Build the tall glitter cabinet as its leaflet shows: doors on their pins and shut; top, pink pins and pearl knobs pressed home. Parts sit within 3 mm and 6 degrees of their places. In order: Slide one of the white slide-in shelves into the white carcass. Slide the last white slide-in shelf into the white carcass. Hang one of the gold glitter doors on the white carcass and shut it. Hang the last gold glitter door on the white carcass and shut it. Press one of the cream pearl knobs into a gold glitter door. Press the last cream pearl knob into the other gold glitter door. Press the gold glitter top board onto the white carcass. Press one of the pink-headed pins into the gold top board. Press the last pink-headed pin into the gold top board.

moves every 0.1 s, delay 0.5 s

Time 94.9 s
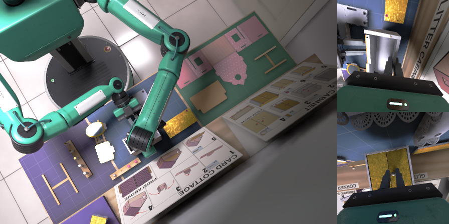C579 R468804292549544425584499554015e380737277 L475791273500600499552499415006e504745362

R483497488490480531500
R483498488490480531503
R483498486490478530500
R484499486491477529500
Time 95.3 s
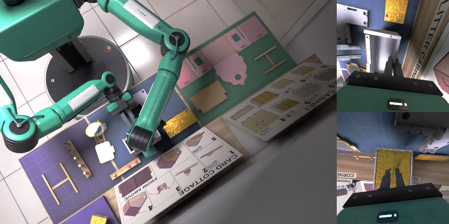C579 R460800296548550428571526565015e379727277 L475791273500600499552499415006e504745362

R485500485491477529500e488470505
R485500485491476528503e491471508
R486500484492475528500e486478502
R485500483492474527500e479492491
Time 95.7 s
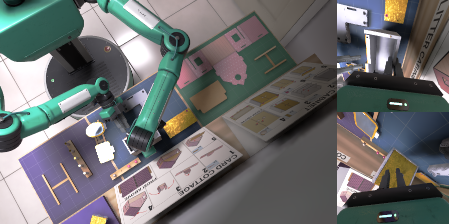C579 R454799291545559432536557574018e374711278 L475791273500600499552499415006e504745362

R486501481493473526500e472508480
R486501481493472526503e472511479
R487502480493471525500e474511482
R488501480494471524500e476508485
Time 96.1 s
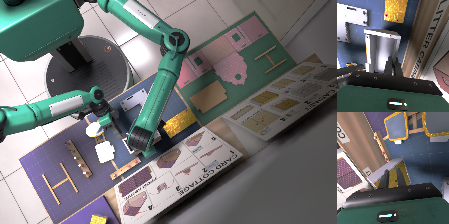C579 R447799284540569440476571566021e368698280 L475791273500600499552499415006e504745362

R489502478495470524500e476511485
R490502476495469523500e479512487
R492503473495469522500e480515487 L499499501
R494503470496468521500e485513490
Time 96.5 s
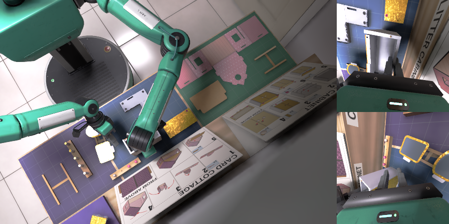C579 R442800277536577447434561543024e358698274 L475791272500600499552499415006e504745362

R499504463497468520500e488519489
R504505458497469518500e495521491
R508507460498476513500
R510508468498485508500
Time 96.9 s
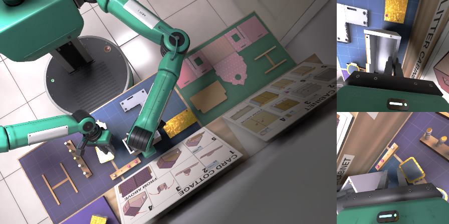C579 R438801267530584455407535503024e348701268 L475791273500600499552499415006e504745362

R507508482499493504500
R503506494
R500503500
hold
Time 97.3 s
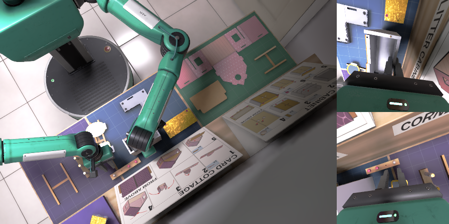C579 R438803252525590464410508458024e342708264 L475791273500600499552499415006e504745362

R499499501
hold
hold
hold
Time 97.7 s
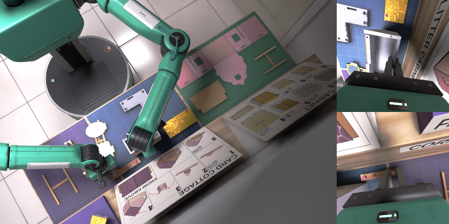C579 R441807242523591466416501446024e345713263 L475791273500600499552499415006e504745362

hold
R500499501
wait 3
R500511502
R501521503500499500500
R501521502
R500512501
hold
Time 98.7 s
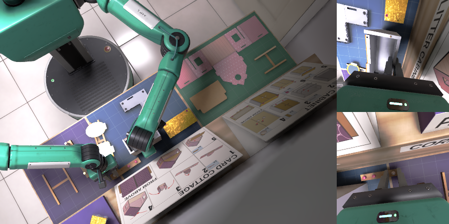C579 R441807242523591466416501446024e345713263 L475791273500600499552499415006e504745362

hold
R499499501
R499500501500500500476
hold
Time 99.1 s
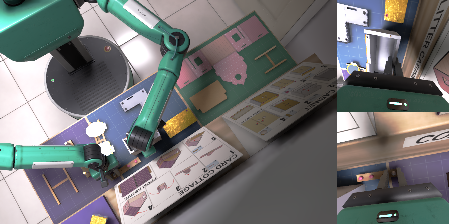C579 R442814243523591466416501445024e347717263 L475791273499600499552499415006e504745362

R499499501
hold
hold
hold
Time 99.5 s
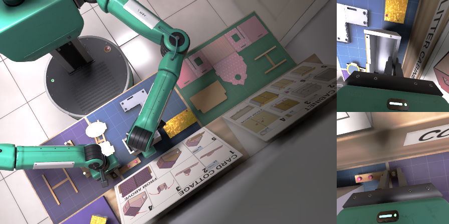C579 R442815243523591466416501445024e347718262 L475791273500600499552499415006e504745362

R499489501
R497479504500502499500
R491477520500508496500e492480503
R484482537500516491500
R486488542501523487500
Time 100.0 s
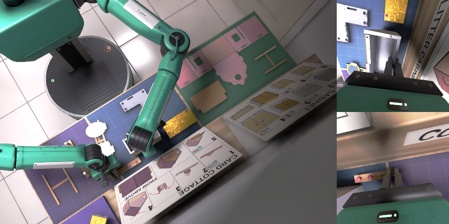C579 R442815243523591466416501445010e347718262 L475791273500600499552499415006e504745362

R492492538503528483500
R498495531504530481500
R501496526504531480500
R503497522504530479500
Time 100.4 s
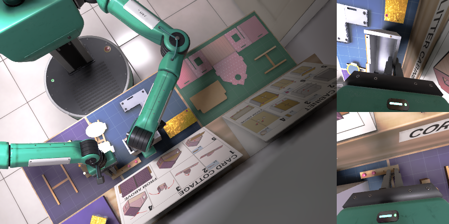C579 R439808248524590464412505452010e345713263 L475791272500600499552499415006e504745362

R505497521504530478500
R506497519505529478500
R507497518505528477500
R507498517506527476500e509524498
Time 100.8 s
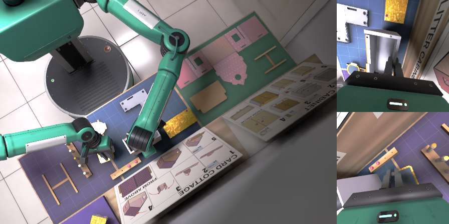C579 R436805262529586458404525486010e343710263 L475791273500600499552499415006e504745362

R508498516506527476500e511525499
R509498516506526475500e512527500
R509498515507525474500
R510498515507525474500
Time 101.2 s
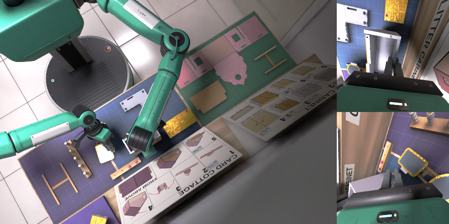C579 R438804272534579449423555533010e345717262 L475791273500600499552499415005e504745362

R510499514507524474500
R511499513508523473500
R511499513508522472500
R512499512508521472500e512531507
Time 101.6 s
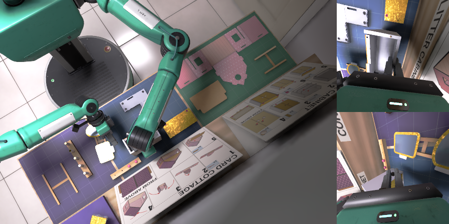C579 R442803277538572442458569559010e349728261 L475791273500600499552499415005e504745362

R513499513508520471500e518514509
R513499513509519471500e522498510
R513499513509518471500e524492511
R514499512510518470500e524493512
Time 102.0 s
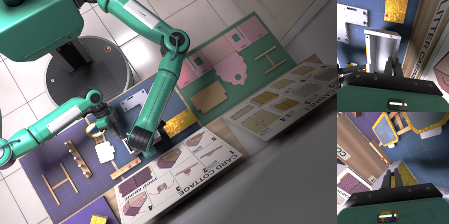C579 R447803284543563435516566574010e354742262 L475791273500600499552499415005e504745362

R515500510510517470500e524494513
R515501505508513476500e521493512
R513501499505508483500e515493509
R509499495503504491500e508493505
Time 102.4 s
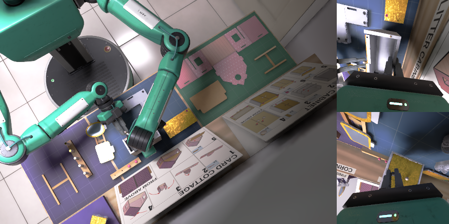C579 R453803289546553429560540569010e361748266 L475791273500600499552499415005e504745362

R504499495e505491503
R501499497
hold
hold
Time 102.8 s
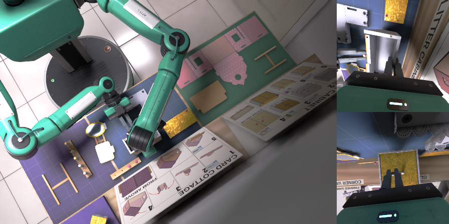C579 R459804292548545425582507557010e371745271 L475791273500600499552499415005e504745362

hold
hold
hold
hold
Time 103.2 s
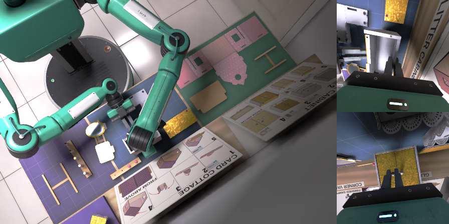C579 R462804290549543424584499554010e374742273 L475791273500600499552499415005e504746362

R501499499500501500500e503498502
R502499498e505495503
R502499499499501499500e504496502
Re502499501
R499499500500500500500
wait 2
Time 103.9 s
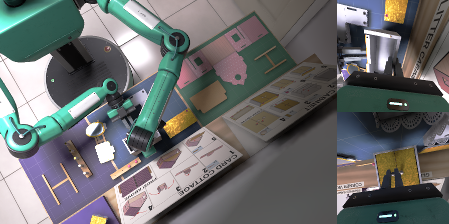C579 R462804290548543424585499553010e374741273 L475791273500600499552499415005e504746362

hold
hold
R499498500e500495500
Re504490503
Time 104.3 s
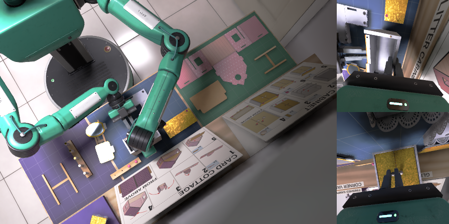C579 R463804290548543424585499553010e375740274 L475791273500600499552499415005e504746362

R500498499e505489504
R501498497e502489502
R501499495
R502499495
R503499494 L497499503
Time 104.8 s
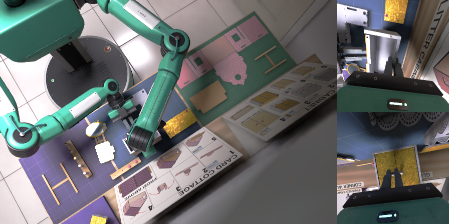C579 R463804289548543424585499553010e375739274 L475791273500600499552499415005e504746362

R502499495 L496499506
R502499496 L495499506
R502499495
hold
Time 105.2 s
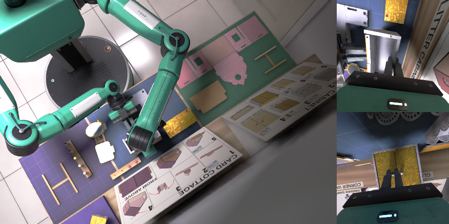C579 R464804288548543424585499553010e377735275 L475791273500600499552499415006e504746362

hold
R499498498 L497501501
R497498501 L499501499
R497499502 L500500499
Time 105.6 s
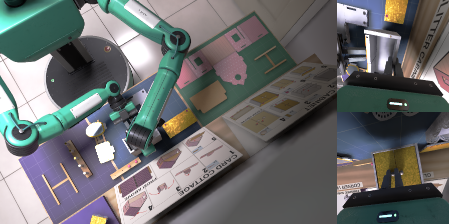C579 R464804287548543424585499553010e377735275 L475790273501600496553496415006e505746363

R498499502500500500510
R499499501500500500505
hold
L498499500
hold
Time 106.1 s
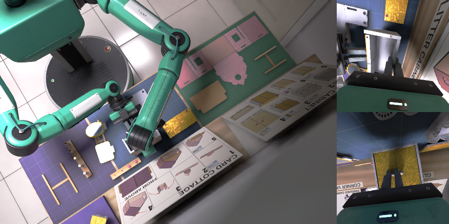C579 R464804287548543424585499553010e376735275 L475791273500600498553498415006e504746362

hold
R497498503
R489494511501500501500
R478489516504500502500
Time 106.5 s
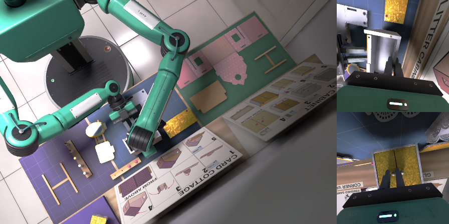C579 R464804288548543424585499553015e376735275 L475791273500600499552499415006e504746362

R463483501511500507500e468480481
R452479480518500512500e441471469 L499499500500500500517
R446477468523500514500e425471468 L498499500
R445478467524500514500e419476473
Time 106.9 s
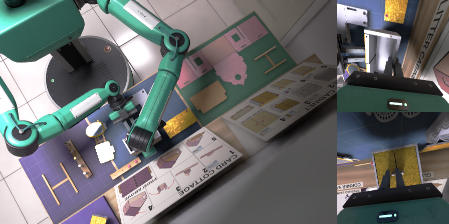C579 R464804288548543424585499553015e376735275 L475791273500600499552499415006e504746362

R445476467524500514500e420480481
R446477468524499514500e426486489 L499496501
R446476467525499515500 L500484501
R446476467524500515500 L500471501500499500500
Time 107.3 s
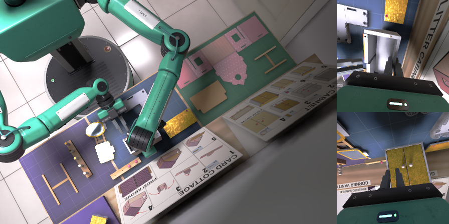C579 R450797288543559431585500553015e363727267 L475791273500600499552499415012e504746362

R445476468524500515500 L501461504500494500500
R448478470523500514500 L503460507500488500500
R457481475519500512500 L507470512500477500500
R470487483513500509500 L511485515500468500500
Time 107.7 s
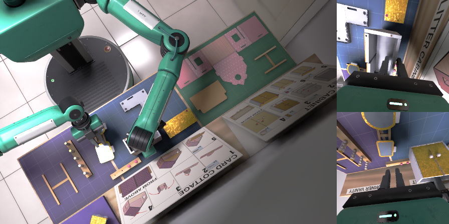C579 R427788274528586456585499553015e330718259 L475791273499600499552499415023e504746362

R485492492507500505500 L514494515500464500500
R496497498 L514497514500463500504
L514499513500462500500
L514500512500463500510
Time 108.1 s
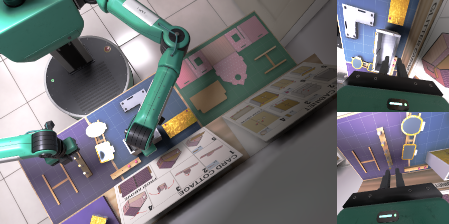C579 R405778260509599489585499553015e307718259 L475776274499600499560499420023e504739362

L514501512500463500500
L514502512500463500509
L515503512500462500500
L515503512500463501510
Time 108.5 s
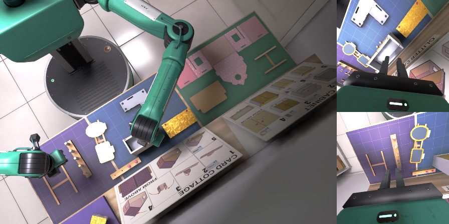C579 R397775255501600502585498553015e303718259 L480772279500600499591500458026e508738367

R499499501 L514504512501463501500
L514505511501463500509
L514506511500462500500
L514506511500463500510
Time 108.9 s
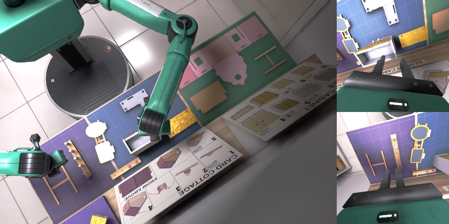C579 R397775255500600502585499553015e303718259 L486773284500600498599500512045e511739373

L515508511500463500500
L515510510500463500507
L515512510500463500500
L514513510500463500500
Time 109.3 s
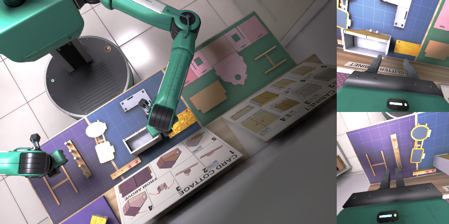C579 R397775255500600501585499553015e303718259 L492775288499600499582501557064e514740378

L514517511501463500500
L514522511501463500500
L514531510500465500500e503513511
L513540509500467500500e502516510
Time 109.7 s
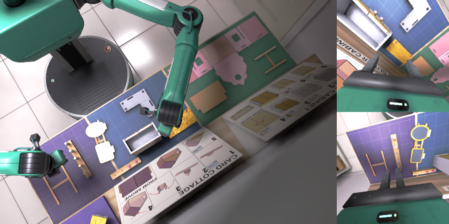C579 R397775255500600501585499553015e303718259 L498778292499600499541502591081e516743384

L509540507500476500500e501515508
Re503497500 L505535504500486499500e500513503
L501522502e498512498
L499510501500499500500e498508497
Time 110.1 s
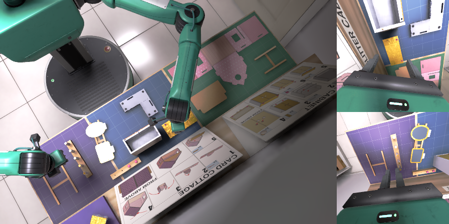C579 R397775255500600501585499553015e303718259 L506786296499600499480501598081e518747389

L499504501e499503498
hold
hold
hold
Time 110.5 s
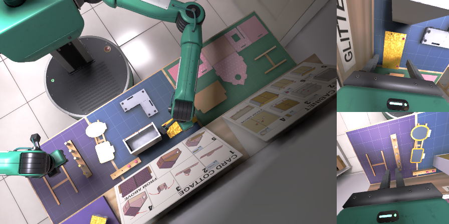C579 R397775255500600501585499553015e303718259 L510801299499600499448501585081e519752393

hold
hold
hold
hold
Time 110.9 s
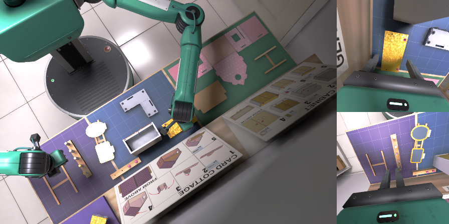C579 R397775255500600501585499553015e303717259 L510806299499600499446501584081e519754393

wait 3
L499509500
L499519500500499499500
L499523501e497507498
L499519501
L500512501
L499508501
hold
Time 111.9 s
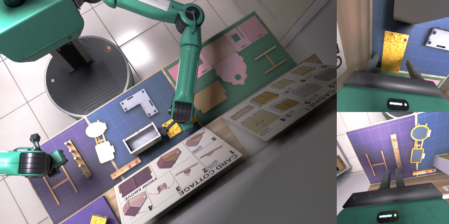C579 R397775255500600501585499553015e303717259 L510807299499600499446501584081e519755393

hold
L500499501500500500460
L500499501500500500460
L499499501500500500460
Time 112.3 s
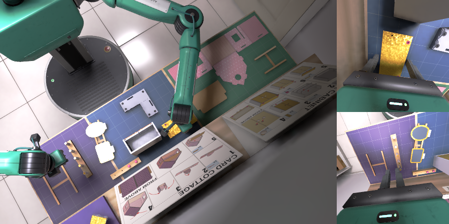C579 R397775255500600501585499553015e303716259 L510816299500600499445501583081e518757393

L499499501500500500490
L499499501500500500490
L500499501500500500490
hold
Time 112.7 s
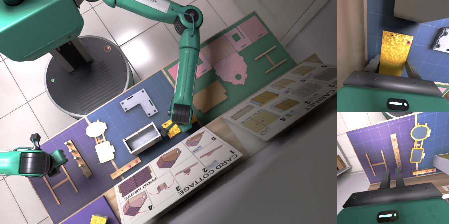C579 R397775255500600501585499553015e303716259 L510817299500600499445501583071e518758393

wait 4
L500483501
L502466503
L509451508
L514444512
L505439508500501500500
L488439498
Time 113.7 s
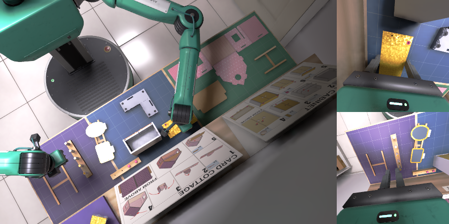C579 R397775255500600501585499553015e303716259 L510817299500600499445501583071e518758393

L469448486
L455461477500501500500
L447474472e486486461
L444482470500501500500
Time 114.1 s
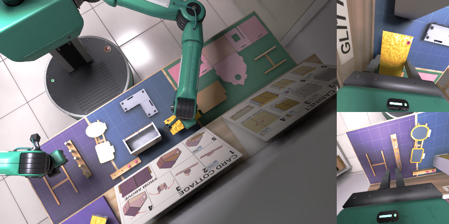C579 R397775255500600501585499553015e303716259 L514799302500600499445501583071e520750396

L442490469
L444498470500501500500
L455507475
L469512483
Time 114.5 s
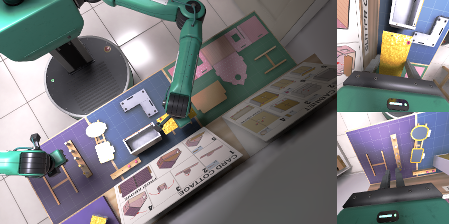C579 R397775255500600501585499553015e303716259 L503777297500600499446501584071e518742388

L485513492
L495509498
L500504501
hold
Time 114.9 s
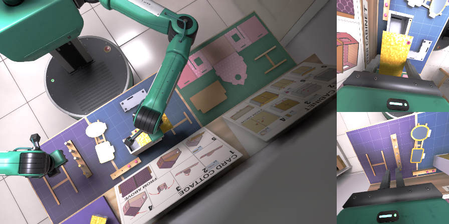C579 R397775255500600501585499553015e303716259 L482773286500600499447501585071e510739370

hold
hold
hold
hold
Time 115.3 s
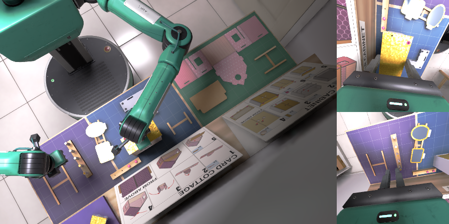C579 R397775255500600501585499553015e303716259 L471778279500600499448501585071e506741364

hold
hold
hold
L500499502
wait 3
L500503501
L500507500500500501500
L500507500
L500504501
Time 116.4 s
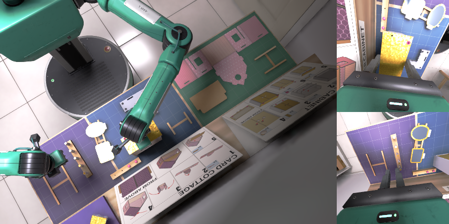C579 R397775255500600501585499553015e303716259 L471778279500600499448501585071e506741365

L500503501
L500502501
L500501501
hold
hold
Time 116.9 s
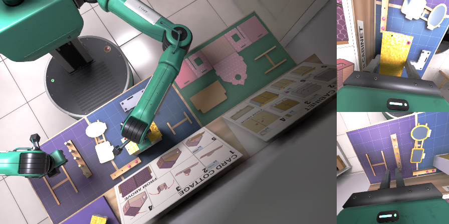C579 R397775255500600501585499553015e303716259 L471780279499600499448500585071e506742365

L500504501
L500508501
L500512501
L500515501
L500515501
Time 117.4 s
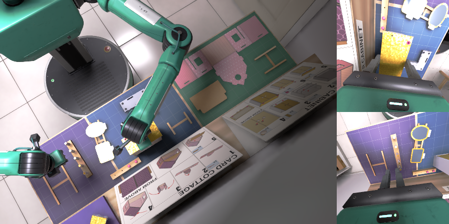C579 R397775255501600501585499553015e303716259 L471781279500600499448500585071e506743365

hold
hold
L500507501
L500501501
L500500501
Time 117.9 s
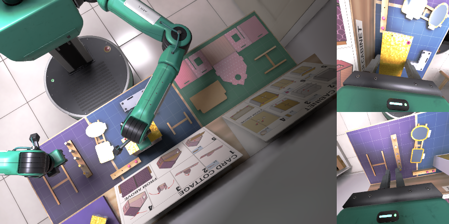C579 R397775255501600501585499553015e303716259 L471782279500600499448501585071e506743365

L500499501500500500510
hold
hold
hold
R498499500 L500497501
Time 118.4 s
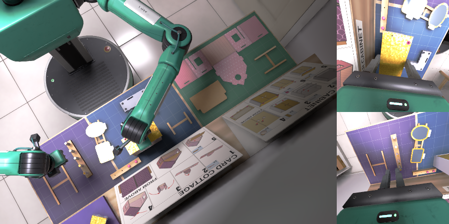C579 R397775254500600502585499553015e303717259 L471782279499600499448500585071e506743365

R489499494 L500485501500501500500
R478500487 L499473500500504500492
R466500481 L495475497500516498500
R459500476 L492486493499529497487
